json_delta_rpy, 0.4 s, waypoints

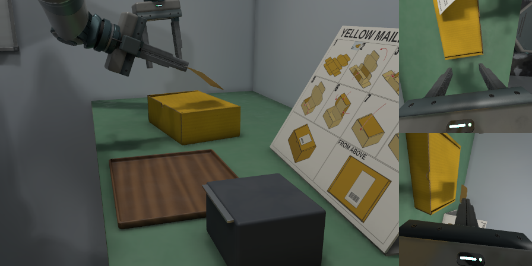R 727 181 177, 90 22 -38, 36 10 93, 0. L 708 394 162, 11 -12 -99, -96 -25 -7, 80. Base. Camera 594 -750 290, 18 94 -29, 98 -19 -1

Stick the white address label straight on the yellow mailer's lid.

{"right": {"position": {"x": 5.2, "y": 44.5, "z": -7.9}, "rotation": {"roll": 0.2, "pitch": 0.0, "yaw": 1.0}}, "left": {"position": {"x": 0.0, "y": -0.1, "z": 0.1}, "rotation": {"roll": 0.1, "pitch": 0.0, "yaw": 0.0}}, "base": {"forward": 0.0, "left": -0.1, "turn_left": 0.0}}
